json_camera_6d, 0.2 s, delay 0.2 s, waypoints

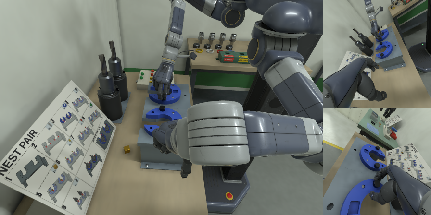R 17 -63 835, -3 77 63, -37 58 -73, 37, tips 17 23 124, 24 72 126, 7 79 127, -10 40 66, -21 39 60. L 37 117 430, -3 77 64, 30 62 -73, 73, tips 14 -3 124, 24 -90 125, 6 -91 125, -10 -40 66, -21 -39 60. Base. Camera 656, 3 -77 -64
{"right": {"position": [0.017, -0.063, 0.835], "rotation": [0.927, 0.261, -0.268, -0.373, 0.579, -0.725], "gripper": 0.037, "thumb": [0.017, 0.023, 0.124], "index": [0.024, 0.072, 0.126], "middle": [0.007, 0.079, 0.127], "ring": [-0.010, 0.040, 0.066], "little": [-0.021, 0.039, 0.060]}, "left": {"position": [0.037, 0.117, 0.430], "rotation": [0.954, -0.167, 0.250, 0.299, 0.620, -0.725], "gripper": 0.073, "thumb": [0.014, -0.003, 0.124], "index": [0.024, -0.090, 0.125], "middle": [0.006, -0.091, 0.125], "ring": [-0.010, -0.040, 0.066], "little": [-0.021, -0.039, 0.060]}, "base": [0.000, 0.000, 0.000]}

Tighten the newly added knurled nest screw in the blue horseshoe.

{"right": {"position": [0.006, -0.053, 0.825], "rotation": [0.923, 0.271, -0.272, -0.382, 0.582, -0.718], "gripper": 0.034, "thumb": [0.015, 0.022, 0.124], "index": [0.023, 0.071, 0.125], "middle": [0.006, 0.070, 0.125], "ring": [-0.010, 0.040, 0.066], "little": [-0.021, 0.039, 0.059]}, "left": {"position": [0.034, 0.117, 0.431], "rotation": [0.957, -0.164, 0.239, 0.288, 0.619, -0.731], "gripper": 0.073, "thumb": [0.014, -0.003, 0.124], "index": [0.024, -0.091, 0.126], "middle": [0.006, -0.091, 0.125], "ring": [-0.010, -0.041, 0.066], "little": [-0.021, -0.039, 0.060]}, "base": [0.000, 0.000, -0.001]}
